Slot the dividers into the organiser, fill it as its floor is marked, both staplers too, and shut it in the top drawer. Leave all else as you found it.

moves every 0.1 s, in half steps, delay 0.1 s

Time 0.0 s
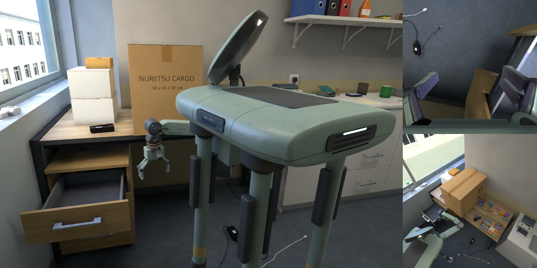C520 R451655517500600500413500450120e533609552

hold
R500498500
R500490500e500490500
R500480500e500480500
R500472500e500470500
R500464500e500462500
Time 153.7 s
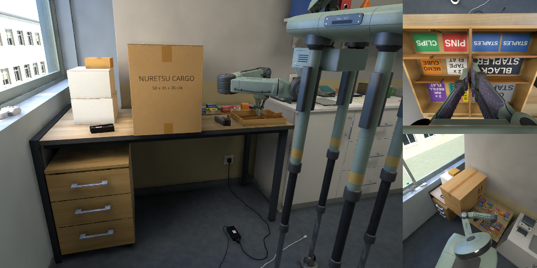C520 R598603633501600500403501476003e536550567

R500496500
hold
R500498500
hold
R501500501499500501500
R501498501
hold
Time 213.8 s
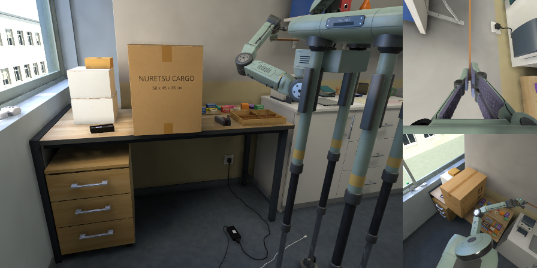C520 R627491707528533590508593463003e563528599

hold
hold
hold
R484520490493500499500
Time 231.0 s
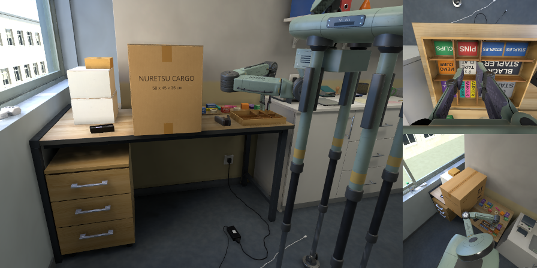C520 R601594629500600500404500473026e537545562

R427504443500498500500
R442502456500498500500
R462502470499498501500
R480502486
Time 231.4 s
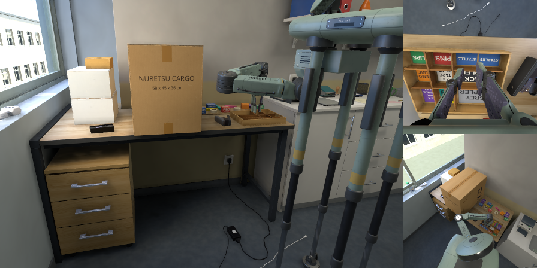C520 R588595619500600501404500472026e534546547

R493502496
hold
hold
hold
B499503502
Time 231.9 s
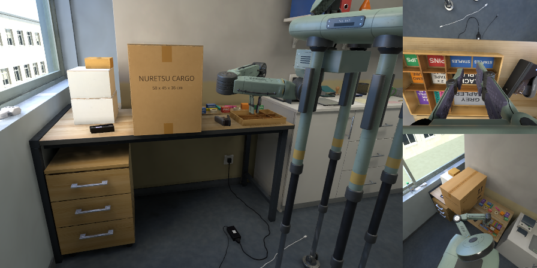C520 R586595617499600500404500471026e534546544

B498508507
B496514512
B493520516
B491525520
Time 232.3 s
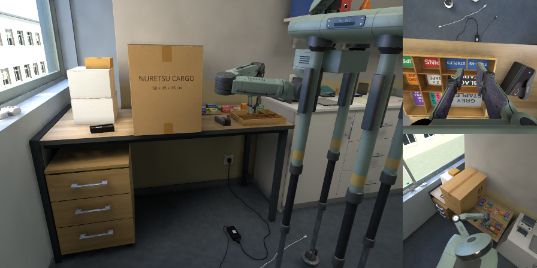C520 R581595613499600500405499470026e530546539

B490530523
B489534527
B488536529
B487539532
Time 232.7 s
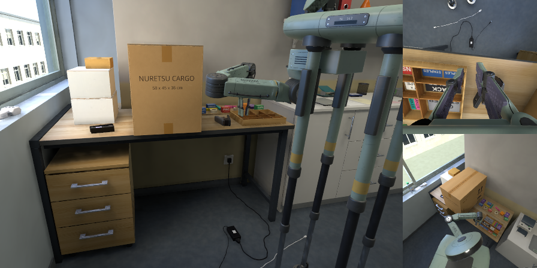C520 R564595597499600500407499463026e519546520

B487540532
B486540533
B486540532
B487539531
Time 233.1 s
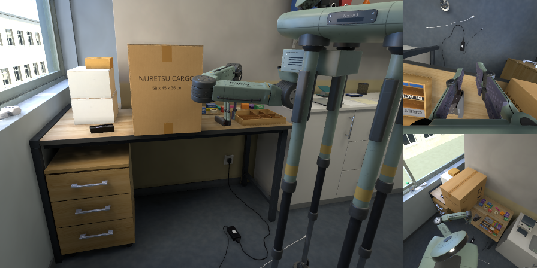C520 R542596573500600500411500454026e505546492

B488536529
R500500500 B489533527
B490530524
B491527522
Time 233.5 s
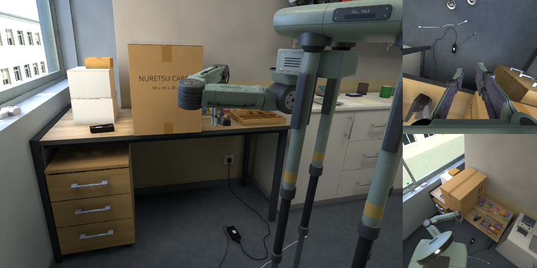C520 R524595550500600500416500446026e494546465

B493521517
B495516513
B497510508
B499504504
